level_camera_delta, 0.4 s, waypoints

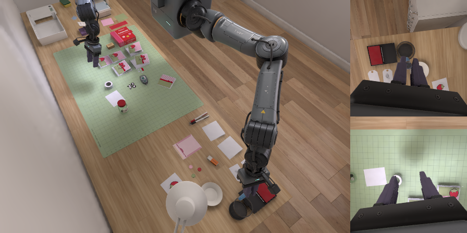R -481 890 960, -24 94 -24, -70 0 72, 50. L 282 817 199, 9 94 -33, -97 0 -26, 15. Base. Camera 1066, 1 84 55, 100 -1 0

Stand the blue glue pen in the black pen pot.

R500501499500500500500 L514541475500500500485 B500499500
